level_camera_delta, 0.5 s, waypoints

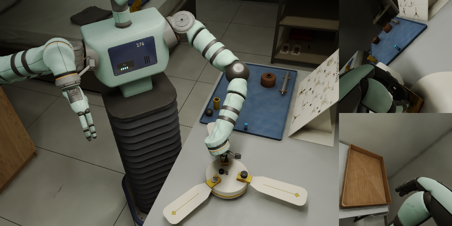R -283 602 636, 0 100 0, 37 0 -93, 81, tips 13 -10 103, 18 89 104, 3 90 105. L 126 1037 855, -1 100 0, -28 0 -96, 20, tips 14 -23 104, 18 -56 105, 3 -55 104. Base. Camera 1938, -6 67 74, 100 10 0

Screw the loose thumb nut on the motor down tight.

R500500501500500500500 L500501501500616500498t500500500i500500500m500500500 B500500500
